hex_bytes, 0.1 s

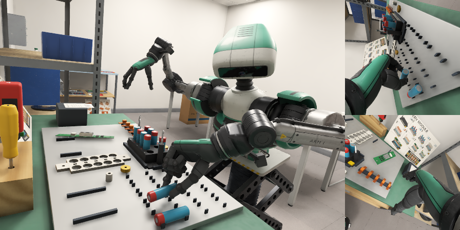R -131 128 971, 1 100 0, -85 0 -53, 96, tips 15 -12 123, 21 106 124, 4 106 125, -13 107 122, -28 104 102. L 29 266 423, -52 78 -36, 55 -2 -84, 6, tips 15 -32 124, 15 -63 125, 6 -43 68, -10 -40 60, -21 -39 54. Base. Camera 313, 3 24 97, 99 -13 0

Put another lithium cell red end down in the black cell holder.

8008008008008008000008008008008008008008008008008008008008008008007F374575782391A715FFF8008008008008008008017FF7EA8027F67E17FD7F27E6800800800
